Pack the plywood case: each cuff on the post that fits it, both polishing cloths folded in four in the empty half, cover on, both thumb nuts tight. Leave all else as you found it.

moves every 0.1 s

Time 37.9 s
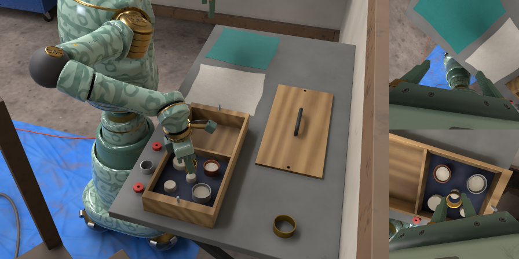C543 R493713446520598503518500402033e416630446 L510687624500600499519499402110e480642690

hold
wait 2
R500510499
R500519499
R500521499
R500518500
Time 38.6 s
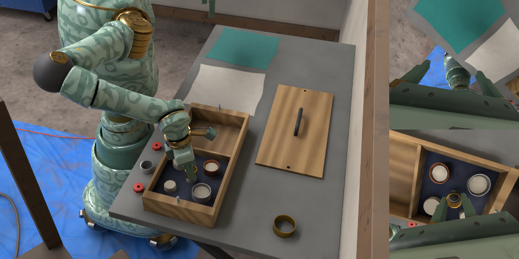C543 R493719446520598504518500402033e418632445 L510687624500600499519499402110e480642690

R499517501e503509497
R499516501
R500511499
hold
hold
hold
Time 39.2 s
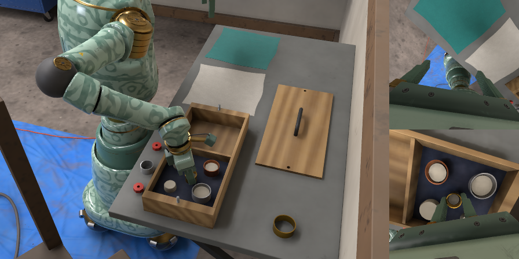C543 R493725446521598504518500402033e419635444 L510687624500600499520499402110e480642691

R500502500500500500510
R500502500500500500508
hold
hold
R499499500
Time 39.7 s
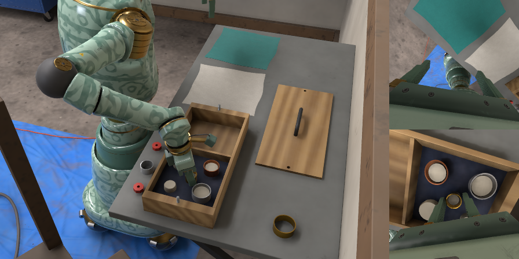C543 R493725446521598504518500402041e419636444 L510687624500600499520499402110e480642691

R500486499
R503473497500500500540
R516470491500501500540e505490500
R530475484500501500530e519498492
R541487477500502500500e532505486
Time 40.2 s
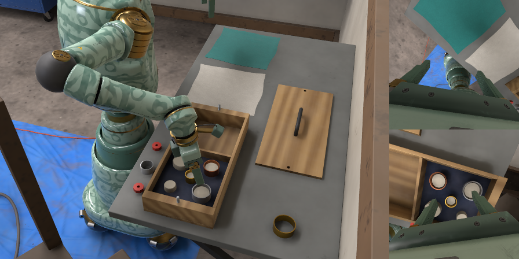C543 R498714443521598503517500401082e422632443 L510687624501600499519499402110e480642691

R545499474500502500500
R547504473500502500500
R548505473500502500500
R548506473500502499500
R547507473499502499500
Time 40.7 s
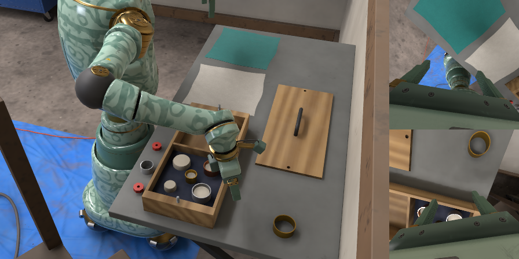C543 R521713429520598504514501401082e445638436 L510687624501600499519499402110e480642691

R547509472499502499500
R546512472499502500500
R545514473499502500500
R544514474499502499500
R538513478499502499500
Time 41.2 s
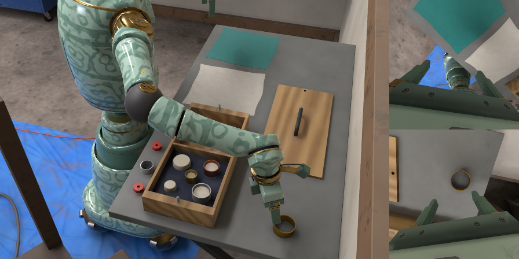C543 R548719413520598503510501401082e471650437 L510687624501600499519499402110e480642691

R529510483
R515506490
R505502496
hold
hold
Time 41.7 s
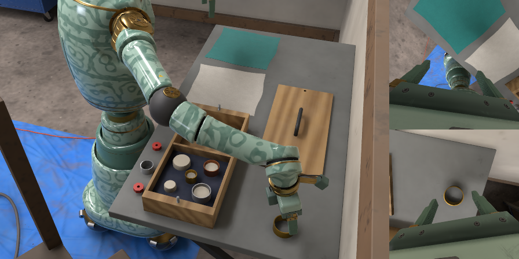C543 R555721408521598502509500400082e481655440 L510687624500600499519499402110e480642691

hold
hold
hold
R498510501
R497518502
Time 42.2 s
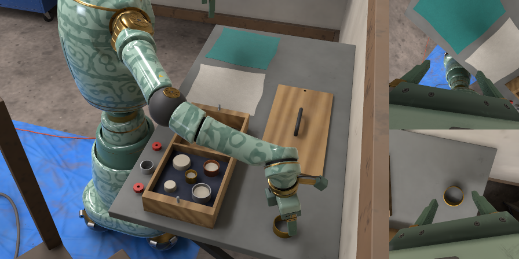C543 R555724409521598502509500400082e481655440 L510687624500600499519499402110e480642690

R498522502
R498521501
R499519501
R499517501
R500511500
